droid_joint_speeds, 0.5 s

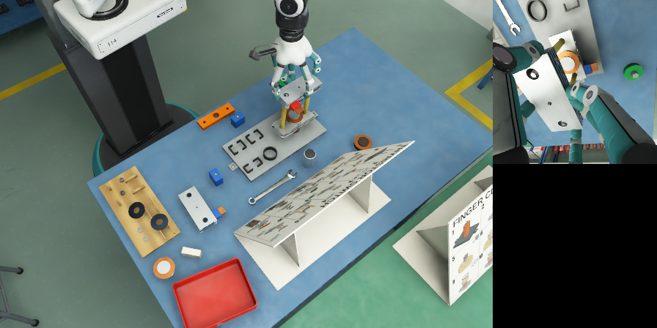R joints -27 30 99 -5 45 -71, 577 251 201, 12 -1 -99, -20 98 -4, 81, tips 0 -68 146, -1 -4 144, -4 5 143, -40 59 146, -64 -19 147. Torso joints 723. Base. Camera 1035 -326 1025, -36 33 -87, 67 74 0

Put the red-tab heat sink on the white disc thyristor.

[0.00, 0.02, 0.00, 0.00, -0.03, 0.00, 0.58, 0.000, 0.002, -0.001, 0.000, 0.000, 0.000, 0.000, 0.000, 0.000, 0.000, 0.000, 0.000, 0.000, 0.002, -0.002, 0.000, 0.000, 0.000, 0.000]
